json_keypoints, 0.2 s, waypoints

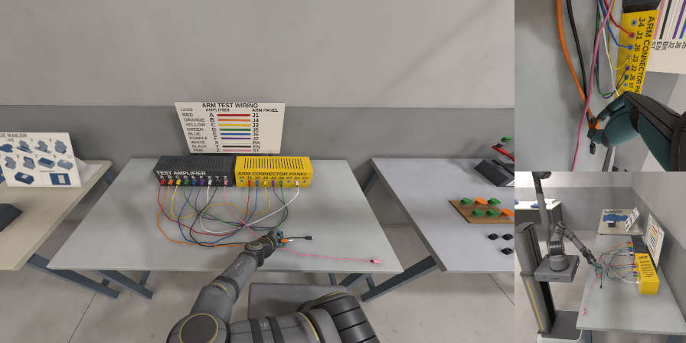R 359 60 29, 4 -70 -71, 100 6 0, 3, tips 13 27 104, 14 49 105, 6 37 54. Base. Camera 21 162 761, 72 2 -70, 3 -100 0
{"arm": {"points": [354.0, 144.2, 114.1, 347.3, 59.2, 28.8, 370.5, 60.7, 28.7], "thumb": [12.8, 27.5, 104.0], "index": [13.8, 49.4, 105.0], "middle": [5.8, 37.3, 53.8]}, "base": [0.0, 0.0, 0.000]}

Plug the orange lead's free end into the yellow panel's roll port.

{"arm": {"points": [375.3, 170.7, 145.8, 382.1, 85.9, 60.6, 402.0, 89.9, 60.5], "thumb": [13.7, 37.0, 101.2], "index": [15.0, 40.5, 101.9], "middle": [5.8, 37.3, 53.6]}, "base": [0.1, 0.0, 0.000]}
